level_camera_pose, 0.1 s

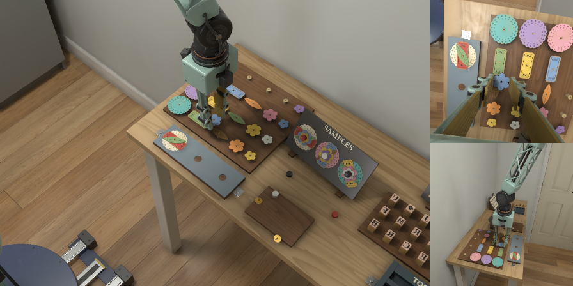R -16 1118 894, 2 100 1, 67 -2 74, 39. Base. Camera 1185, -1 81 58, 100 1 0
R496779474502600501567498574039 B500500500

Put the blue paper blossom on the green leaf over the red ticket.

R484780469500600500568500574036
